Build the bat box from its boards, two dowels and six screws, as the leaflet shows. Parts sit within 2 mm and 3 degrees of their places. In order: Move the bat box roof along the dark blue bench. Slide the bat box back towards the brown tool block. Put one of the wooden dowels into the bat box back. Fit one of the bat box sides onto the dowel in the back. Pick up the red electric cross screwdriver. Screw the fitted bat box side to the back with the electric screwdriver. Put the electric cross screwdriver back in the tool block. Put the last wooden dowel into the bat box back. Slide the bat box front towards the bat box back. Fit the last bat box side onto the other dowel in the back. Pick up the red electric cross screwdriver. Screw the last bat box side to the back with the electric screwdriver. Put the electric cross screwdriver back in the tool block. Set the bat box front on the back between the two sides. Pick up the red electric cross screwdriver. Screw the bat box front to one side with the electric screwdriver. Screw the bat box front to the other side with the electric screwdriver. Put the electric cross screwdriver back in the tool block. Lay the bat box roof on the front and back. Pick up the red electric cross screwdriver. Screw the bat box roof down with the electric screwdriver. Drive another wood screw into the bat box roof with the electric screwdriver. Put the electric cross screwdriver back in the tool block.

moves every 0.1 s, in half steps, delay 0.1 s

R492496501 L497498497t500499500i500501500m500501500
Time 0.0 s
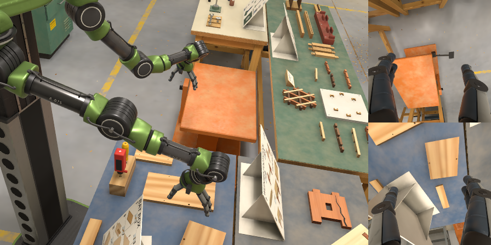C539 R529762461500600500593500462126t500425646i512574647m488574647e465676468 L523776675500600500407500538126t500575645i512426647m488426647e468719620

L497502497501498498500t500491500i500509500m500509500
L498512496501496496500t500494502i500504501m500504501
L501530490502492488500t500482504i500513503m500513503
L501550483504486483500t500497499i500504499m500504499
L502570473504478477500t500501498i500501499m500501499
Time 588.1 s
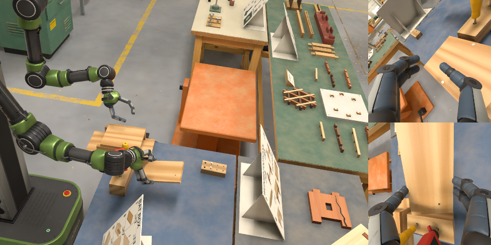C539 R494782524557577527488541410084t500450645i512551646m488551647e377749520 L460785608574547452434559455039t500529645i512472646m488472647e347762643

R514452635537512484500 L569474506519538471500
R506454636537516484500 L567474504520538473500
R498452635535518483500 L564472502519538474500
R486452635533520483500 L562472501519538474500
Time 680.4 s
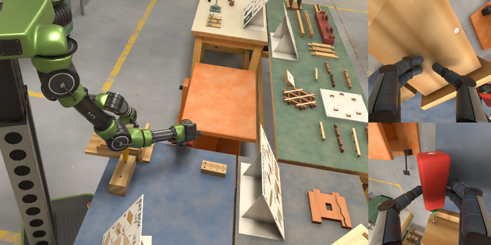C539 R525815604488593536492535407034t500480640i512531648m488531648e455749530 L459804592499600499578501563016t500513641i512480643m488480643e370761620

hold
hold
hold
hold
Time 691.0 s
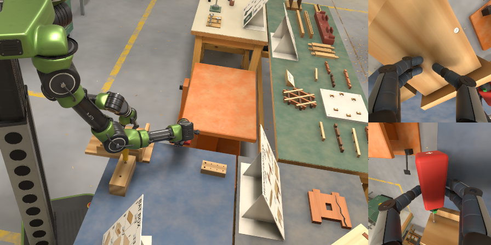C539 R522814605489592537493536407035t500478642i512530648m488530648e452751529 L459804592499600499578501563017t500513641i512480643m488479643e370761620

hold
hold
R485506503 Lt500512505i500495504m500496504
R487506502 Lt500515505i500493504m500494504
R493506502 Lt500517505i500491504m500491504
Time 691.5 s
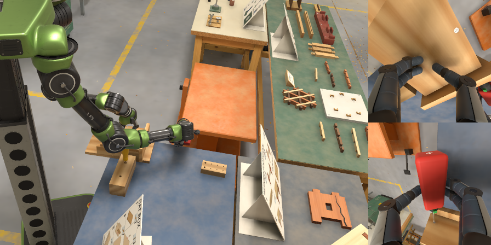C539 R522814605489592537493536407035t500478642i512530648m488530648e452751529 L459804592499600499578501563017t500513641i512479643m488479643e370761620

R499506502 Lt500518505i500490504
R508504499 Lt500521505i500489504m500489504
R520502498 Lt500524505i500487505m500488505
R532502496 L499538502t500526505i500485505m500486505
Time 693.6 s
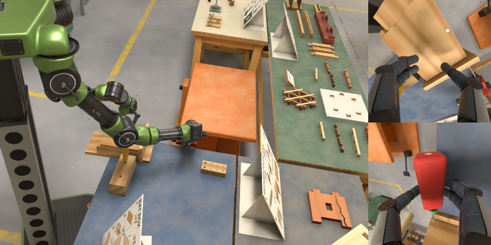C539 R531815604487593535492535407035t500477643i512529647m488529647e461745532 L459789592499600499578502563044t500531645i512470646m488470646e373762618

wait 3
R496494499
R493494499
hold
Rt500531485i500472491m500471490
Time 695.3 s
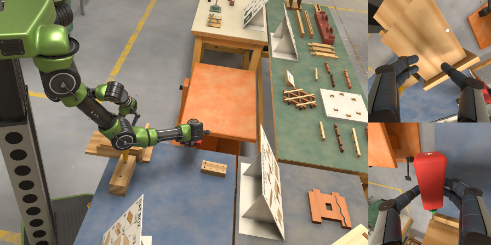C539 R538809599499593536493536407035t500477643i512529647m488529647e459748528 L459789592499600499578502563044t500531645i512470646m488470646e373762618

R585430446502506457500
R588430446502504457500
R587432450502504457500
R577436455502504460500
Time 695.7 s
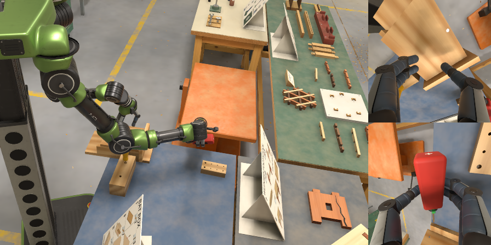C539 R553798590522590538499539408035t500477643i512529647m488529647e459748525 L459789592499600499578502563044t500531645i512470646m488470646e373762618

R565444463503504466500
R546456474502502476500
R531468482501502483500t500531484
R516482490
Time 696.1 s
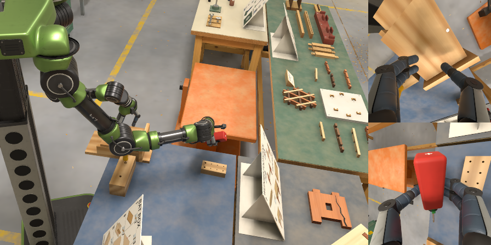C539 R564790585538584538505540408035t500477643i512529647m488529647e460748523 L459789592499600499578502563044t500531645i512470646m488470646e373762618

hold
hold
hold
hold
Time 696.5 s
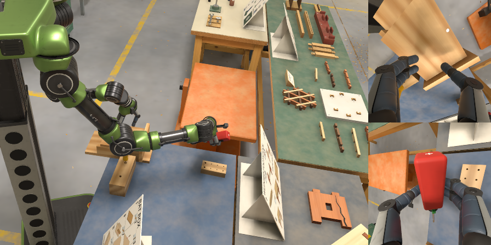C539 R566788584540583538505540408035t500477642i512529647m488529647e460748523 L459789592499600499578502563044t500531645i512470646m488470646e373762618

R497496500
hold
R497494500
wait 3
R497496500 B499501499
B494505494
B483514483
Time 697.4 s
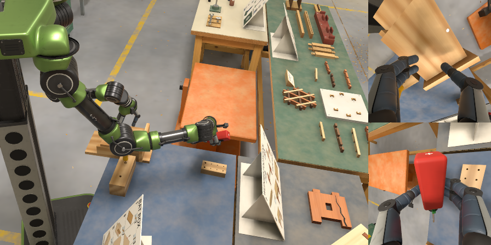C539 R565788584540583538505540408035t500477642i512529647m488529647e459748523 L459789592499600499578502562044t500531645i512470646m488470646e372762619

B471525471
B462534462
B456539457
B455540455
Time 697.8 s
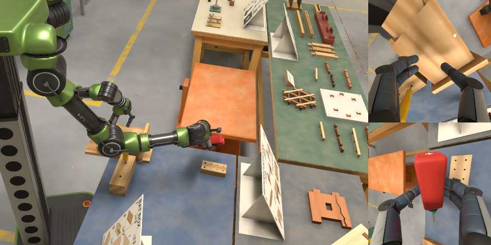C539 R552788574544583535497540408035t500477642i512529647m488529647e438748523 L447789591499600499583501556044t500531645i512470646m488470646e361761627

B458537457
B465531464
B474523474
B486512485
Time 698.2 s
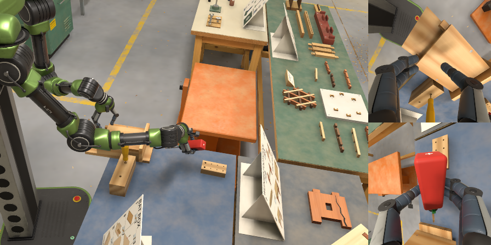C539 R533788564548583529487540409035t500477642i512529647m488529647e417748525 L430789593499600499589501546044t500531645i512470646m488470646e351762636

hold
hold
hold
hold
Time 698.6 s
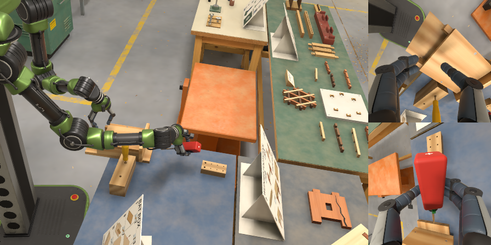C539 R531789562548583529485540410035t500477642i512529647m488529647e415748525 L429789592499600499590502544044t500531645i512470646m488470646e350762637

hold
hold
hold
hold
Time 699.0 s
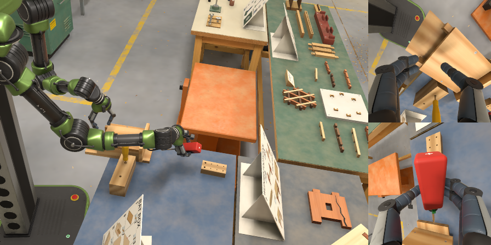C539 R531788562548583529485540409035t500477642i512529647m488529647e415748525 L428789593499600499590501544044t500531645i512470646m488470646e350762637

Rt500531484
hold
hold
hold
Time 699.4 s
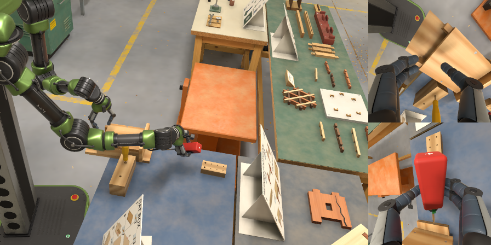C539 R531788562548583529485540410035t500477642i512529647m488529647e415748525 L429789592499600499590502544044t500531645i512470646m488470646e350762637

hold
R491492495501500496500
R482490487502500491500
R461486475503498481500
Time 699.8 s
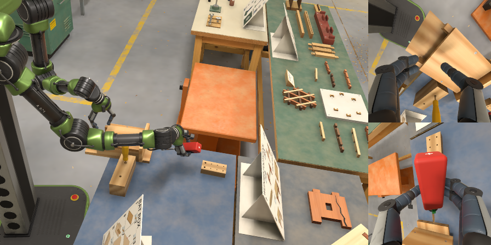C539 R531788562549582529486540410035t500477642i512529647m488529647e414749525 L428789593499600499590502544044t500531645i512470646m488470646e350762637

R437488463500498472500
R415490454498502462500
R401492453496506455500
R394488458495510454500
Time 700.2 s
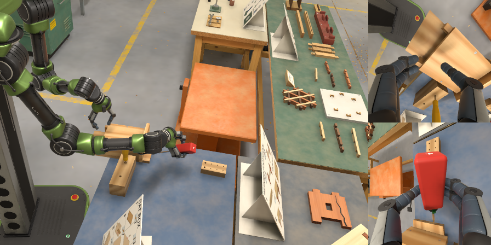C539 R521786556561574529492542410035t500477642i512530647m488529647e396757522 L429789592499600499590502544044t500531645i512470646m488470646e350762637

R395478463490514453500
R398462469489516454500
R401448471486518454500
R398436471483520455500
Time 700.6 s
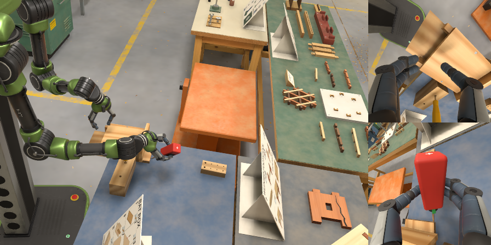C539 R505782549580556521496539408035t500477642i512530647m488529647e371762522 L428789592499600499590502544044t500531645i512470646m488470646e350762637

R394432468481520458500
R385432463475520461500
R377438459473520464500t500532483m500471491
R372448457466520469500
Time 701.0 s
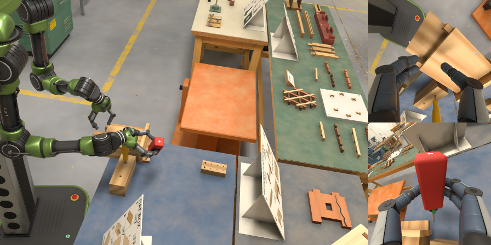C539 R489772543592538506494530405035t500477642i512530647m488529647e346760522 L428789592499600499590502544044t500531645i512470646m488470646e350762637

R369460457464520472500
R373472458461518478500
R382486460462516483500
R405500467467512490500
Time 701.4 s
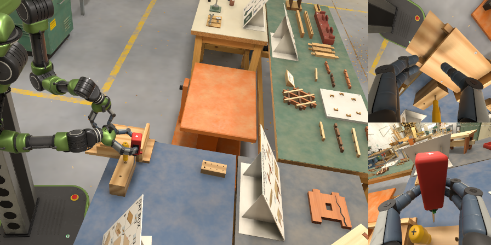C539 R468765535597523490487512402035t500478642i512530647m488530648e323752521 L428789592499600499590502544044t500531645i512470646m488470646e350762637

R429510476474508494500
R459514486
R480514493491502498500
hold
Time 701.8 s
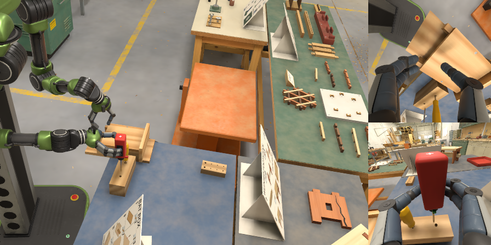C539 R457766531597517483483499401035t500478642i512530647m488530648e314746520 L428789592499600499590501544044t500531645i512470646m488470646e350762637

R497504500
hold
hold
hold
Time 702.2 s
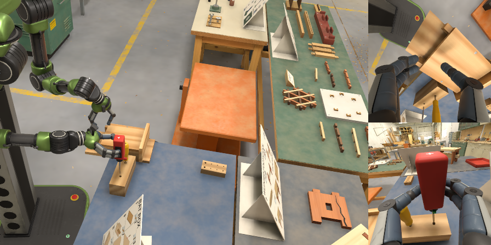C539 R457767531597517483483498402035t500478642i512530647m488530648e314746520 L428789592499600499590501544044t500531645i512470646m488470646e350762637

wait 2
R500500500
R500504500
R500510500
R502514501
R502520501497500500500
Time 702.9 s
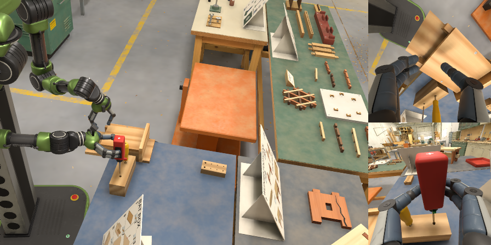C539 R457768531597517483483498402035t500478642i512530647m488530648e314747520 L428789592499600499590501544044t500531645i512470646m488470646e350762637

R500524503
R499528502
R497532500
R497538500
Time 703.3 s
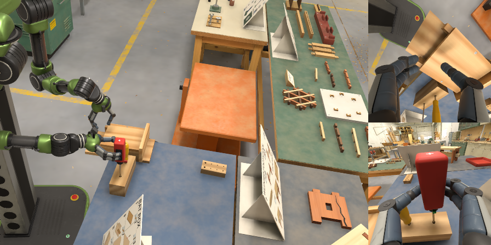C539 R457773531597517482483497402035t500478642i512530647m488530648e315747520 L428789592499600499590501544044t500531645i512470646m488470646e350762637

R497546500
R499550502
R499550502
R499542502
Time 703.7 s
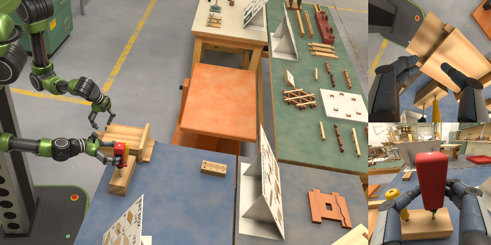C539 R457780531597517482483497402035t500478642i512530647m488530648e317748520 L428789592499600499590501544044t500531645i512470646m488470646e350762637

R497534500
R497522500
R497512500
hold
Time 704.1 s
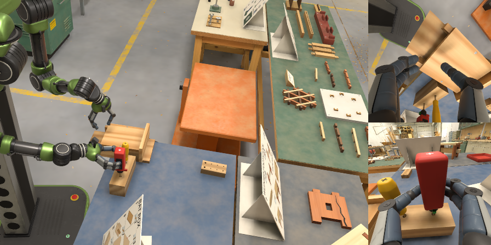C539 R457786531597517482483497402035t500478642i512530647m488530648e318749520 L428789592499600499590501544044t500531645i512470646m488470646e350762637

hold
hold
R500500500t500524489i500477494m500477494
Rt500509497i500492499m500492499
Rt500499500i500501500m500501500
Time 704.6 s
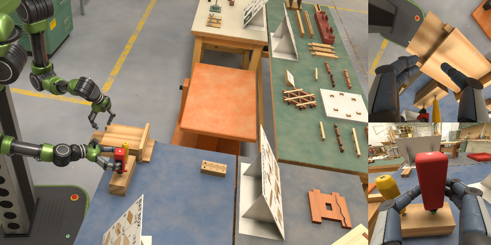C539 R457786531597517482483497402036t500478642i512531648m488531648e318749520 L428789592499600499590501544044t500531645i512470646m488470646e350762637

Rt500498500i500502500m500502500
Rt500497500i500503499m500503499
Rt500497500i500503499m500503499
Rt500488502i500506499m500507499
Ri500505500m500505500
